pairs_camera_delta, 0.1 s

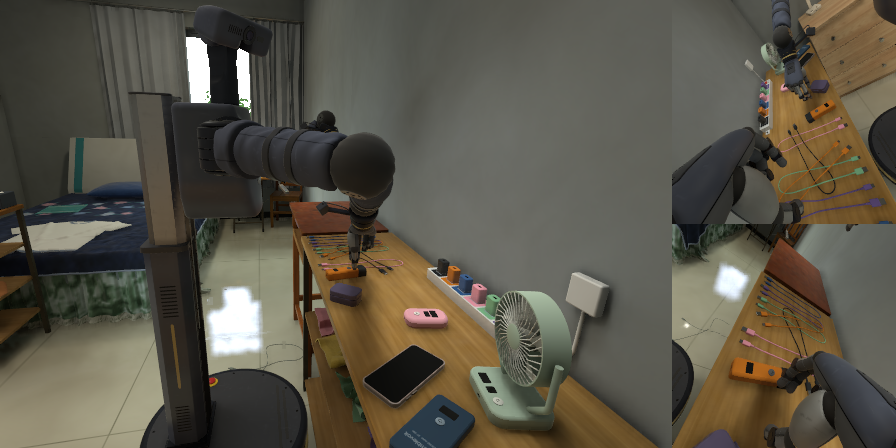R 53 103 948, -3 96 28, 5 -27 96, 47, tips 15 16 124, 24 77 125, 6 78 125, -10 40 66, -21 39 60. L -6 -183 1244, -3 96 28, -48 -26 84, 28, tips 15 -17 124, 15 -76 125, 7 -43 74, -10 -40 66, -21 -39 60. Base. Camera 442, 3 -96 -28

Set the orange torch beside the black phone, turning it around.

R: position x=-7 y=-9 z=+23 rotation rx=+0.3 ry=-9.6 rz=-2.8 grip=+1 thumb thumb_x=+0 thumb_y=-1 thumb_z=+0 index index_x=+0 index_y=+0 index_z=+0 middle middle_x=+0 middle_y=+0 middle_z=+0 ring ring_x=+0 ring_y=+0 ring_z=+0 little little_x=+0 little_y=+1 little_z=-1 | L: position x=+0 y=+0 z=+0 grip=+1 thumb thumb_x=+0 thumb_y=+0 thumb_z=+0 index index_x=+0 index_y=+0 index_z=+0 middle middle_x=+0 middle_y=+0 middle_z=+0 ring ring_x=+0 ring_y=+0 ring_z=+0 little little_x=+0 little_y=+0 little_z=+0 | base forward=+0 left=+0 turn_left=+0.0
